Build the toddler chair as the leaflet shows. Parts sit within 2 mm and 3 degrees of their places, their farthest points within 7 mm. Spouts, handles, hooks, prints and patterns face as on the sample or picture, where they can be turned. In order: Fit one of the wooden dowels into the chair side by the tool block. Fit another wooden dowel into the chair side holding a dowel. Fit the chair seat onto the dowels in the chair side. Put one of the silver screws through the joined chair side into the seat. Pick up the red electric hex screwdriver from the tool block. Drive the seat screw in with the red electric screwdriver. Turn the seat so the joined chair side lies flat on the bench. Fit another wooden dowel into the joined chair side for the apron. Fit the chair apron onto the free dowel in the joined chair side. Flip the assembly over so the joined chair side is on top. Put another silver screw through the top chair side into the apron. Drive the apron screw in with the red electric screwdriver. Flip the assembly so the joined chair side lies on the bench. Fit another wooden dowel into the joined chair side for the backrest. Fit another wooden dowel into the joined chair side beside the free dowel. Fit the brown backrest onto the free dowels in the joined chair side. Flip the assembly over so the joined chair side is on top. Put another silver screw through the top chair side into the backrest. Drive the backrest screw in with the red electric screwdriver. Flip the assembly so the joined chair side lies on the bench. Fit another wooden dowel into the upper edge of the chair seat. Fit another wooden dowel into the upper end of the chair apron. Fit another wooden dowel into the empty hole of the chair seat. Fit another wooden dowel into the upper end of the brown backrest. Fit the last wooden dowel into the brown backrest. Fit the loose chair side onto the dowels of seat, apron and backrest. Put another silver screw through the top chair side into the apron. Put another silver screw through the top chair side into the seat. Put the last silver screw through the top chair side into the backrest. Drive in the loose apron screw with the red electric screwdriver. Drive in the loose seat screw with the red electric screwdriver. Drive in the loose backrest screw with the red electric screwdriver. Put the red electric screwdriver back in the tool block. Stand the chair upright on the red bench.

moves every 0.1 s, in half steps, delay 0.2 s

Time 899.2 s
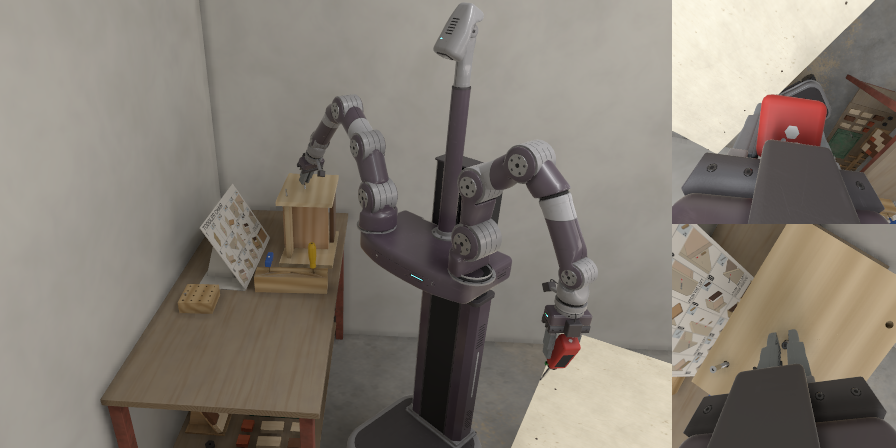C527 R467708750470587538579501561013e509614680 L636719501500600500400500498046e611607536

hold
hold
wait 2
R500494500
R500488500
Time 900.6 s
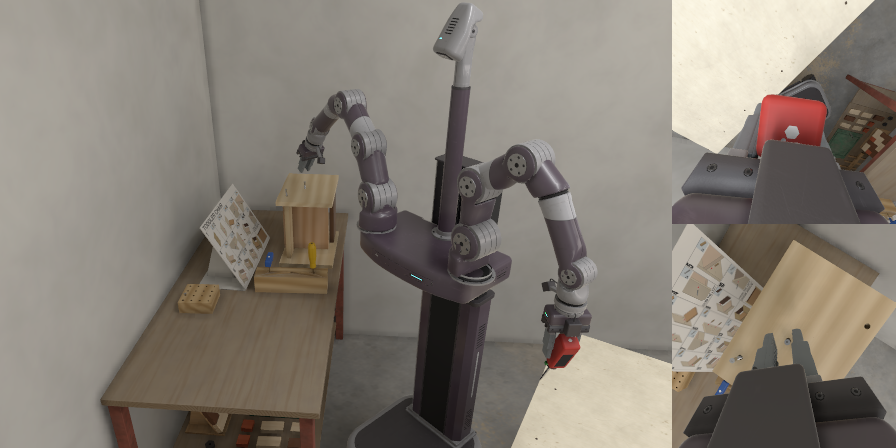C527 R467693750470587538579501561022e511608675 L635719501500600500400500498046e611607536

R498486499
hold
hold
B499499500
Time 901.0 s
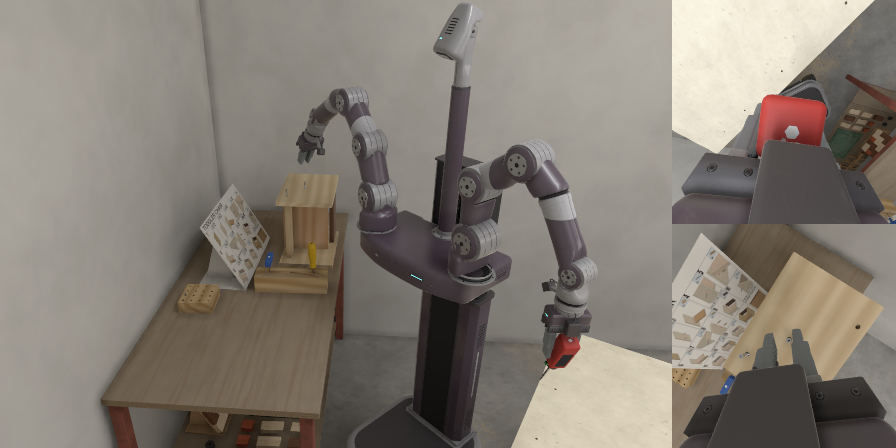C527 R467686750470587538579501561022e512606673 L635719501500600500400500498046e611607536

B494493500
R500500500 B485483499
R500502507 B478475499
B478476499
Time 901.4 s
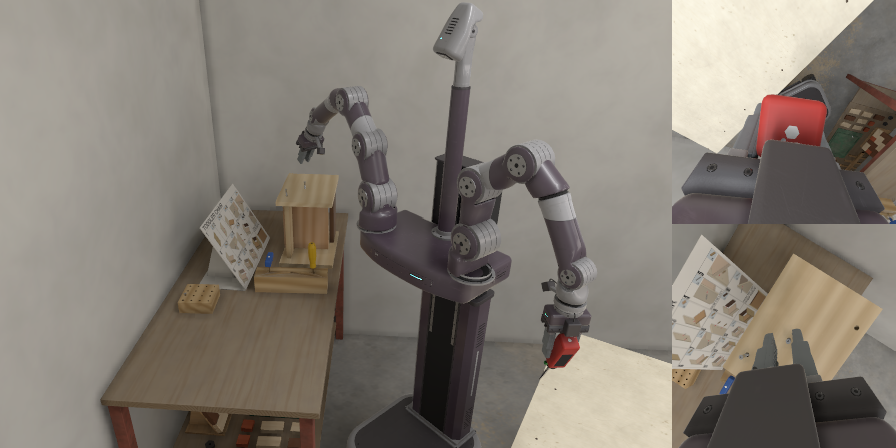C527 R467685751470587539579500561022e512606674 L635719502500600501400500498046e611607538

B487485500
hold
hold
hold
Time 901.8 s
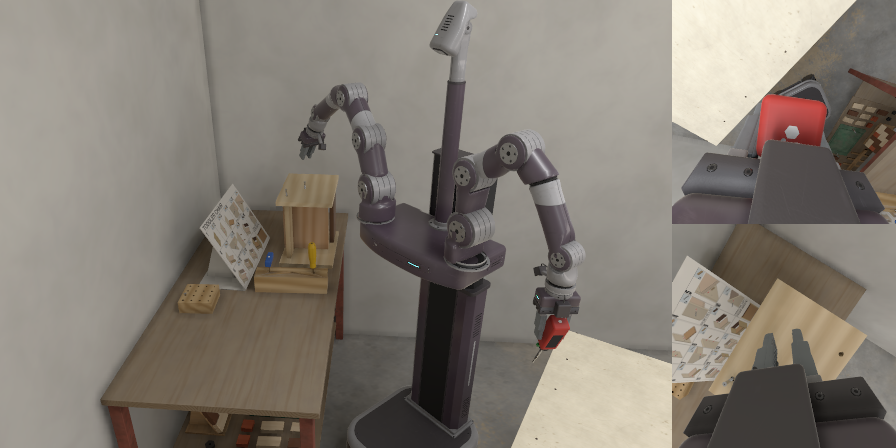C527 R467688768470588537579502561022e513606687 L636718518500600499400500498046e611607550

hold
hold
hold
hold
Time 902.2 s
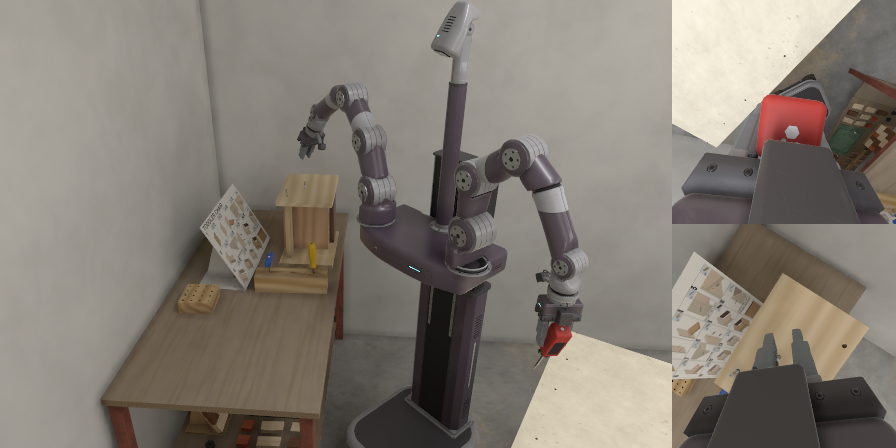C527 R467685762470587539579501561022e513606686 L635719513500600501400500498046e611607549

hold
hold
hold
R500506500 L500502500
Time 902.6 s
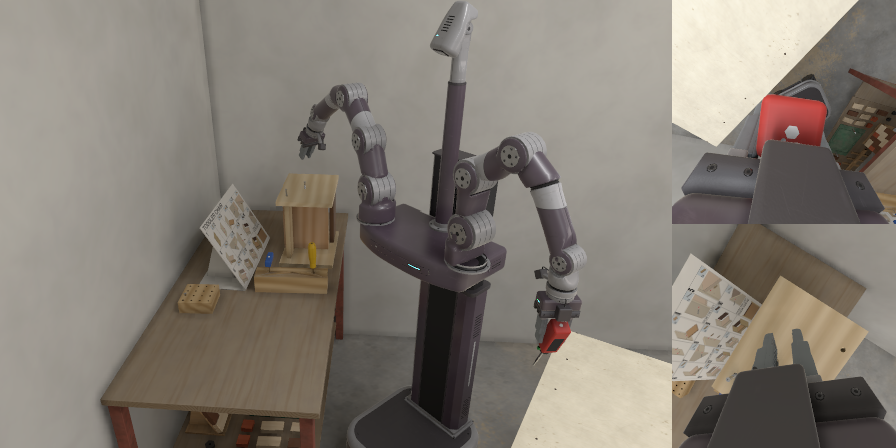C527 R467686764470587538579501561022e513606686 L635719515500600500400500498046e611607550

R499520502e500518500 L499516502e500518500
R500536500e500536500 L498534499e499534502
R498546499e500544500 L498544499e500544500
R498544499e499544502 L499544497e501544498
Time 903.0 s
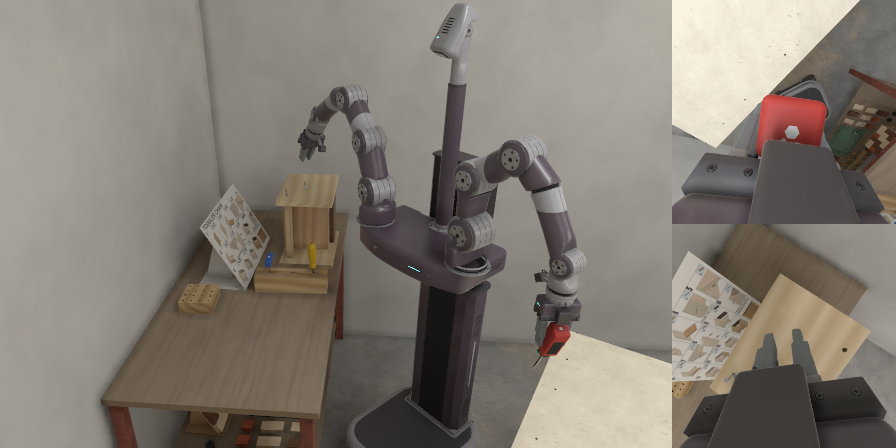C527 R467689764470587538579501561022e513607687 L635722515500600500400500498046e611608549

R499544497e499542502 L498544499e501542498
R499538497e501540498 L500536500e499538502
R498522499e502534497 L500520500e493530510
hold
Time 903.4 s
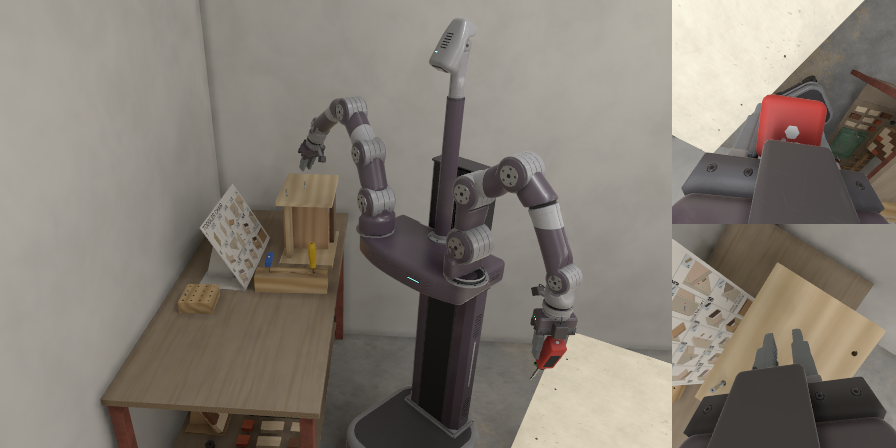C527 R467700764470587538579501561022e513617687 L635732515500600500400500498046e611618549

hold
L499498497
hold
hold
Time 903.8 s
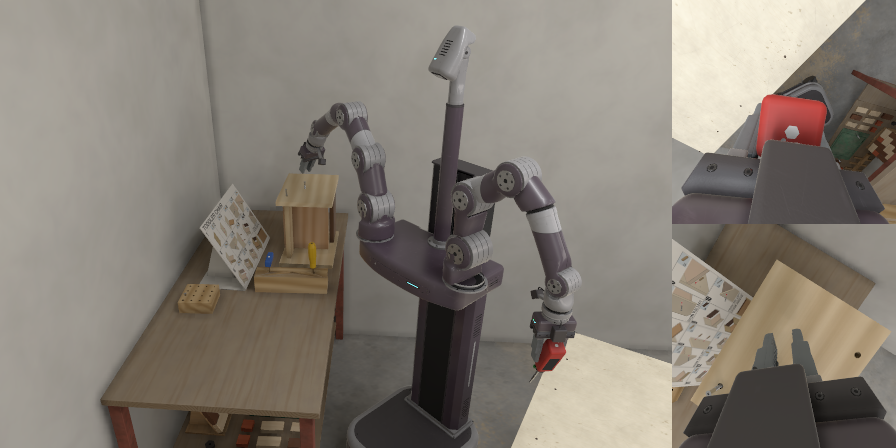C527 R467701764470587538579501561022e513621686 L635734515500600500400500498046e610622550

R494492494
R489484488500498500500
R476476472500494500500
R458472455500490500500
